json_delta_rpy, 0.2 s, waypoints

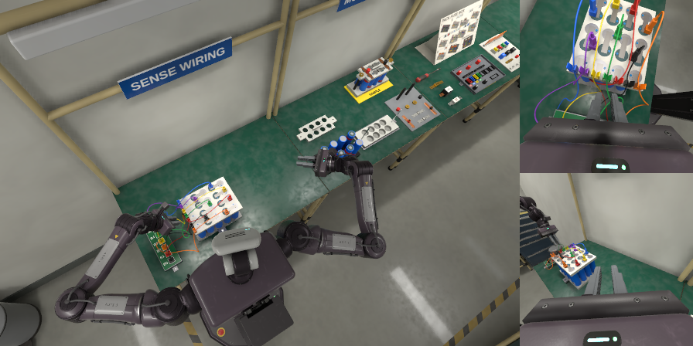R 346 -463 373, 67 66 -34, 70 -71 1, 18. L 423 115 198, 4 -52 -86, -98 -20 7, 16. Base. Camera -55 68 1560, 33 -27 -91, -51 -86 7

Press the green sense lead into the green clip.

{"right": {"position": {"x": 0.5, "y": -0.2, "z": 0.0}, "rotation": {"roll": -0.1, "pitch": 0.1, "yaw": 0.0}}, "left": {"position": {"x": 2.1, "y": -9.0, "z": 8.1}, "rotation": {"roll": 6.7, "pitch": 6.4, "yaw": 14.4}, "grip": 0.17}, "base": {"forward": -0.1, "left": 0.1, "turn_left": 0.0}}
